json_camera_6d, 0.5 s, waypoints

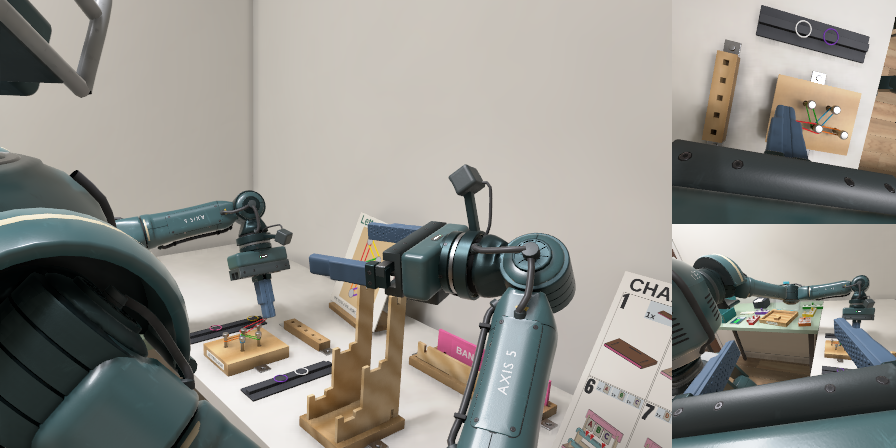R 18 26 658, -83 -10 56, 56 -28 78, 110. L -132 171 1126, 21 97 -10, -79 11 -60, 0. Base. Camera 530, 3 -97 -25
{"right": {"position": [0.018, 0.026, 0.658], "rotation": [-0.076, -0.955, -0.287, 0.559, -0.279, 0.781], "gripper": 0.110}, "left": {"position": [-0.132, 0.171, 1.126], "rotation": [0.575, -0.203, -0.792, -0.791, 0.111, -0.602], "gripper": 0.000}, "base": [0.000, 0.000, 0.000]}

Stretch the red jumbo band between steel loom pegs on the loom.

{"right": {"position": [0.018, 0.026, 0.658], "rotation": [-0.076, -0.955, -0.286, 0.559, -0.278, 0.781], "gripper": 0.110}, "left": {"position": [-0.152, 0.179, 1.114], "rotation": [0.573, -0.205, -0.793, -0.789, 0.121, -0.602], "gripper": 0.000}, "base": [-0.001, 0.000, 0.000]}
